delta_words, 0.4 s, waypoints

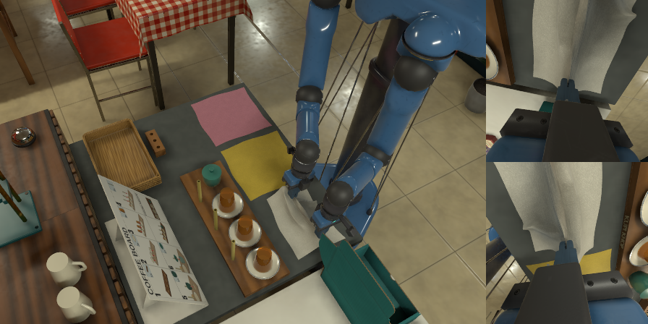R 209 1268 802, -8 100 -5, -88 -10 -47, 2. L 288 1268 652, -9 99 -5, 88 10 46, 2. Base. Camera 2130, 2 81 59, 100 -3 0

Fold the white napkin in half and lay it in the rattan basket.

R left 9 up 30 tipnear 2 tipleft 5 open 1 L left 8 up 30 tipnear 2 tipleft 5 close 2 B500500500
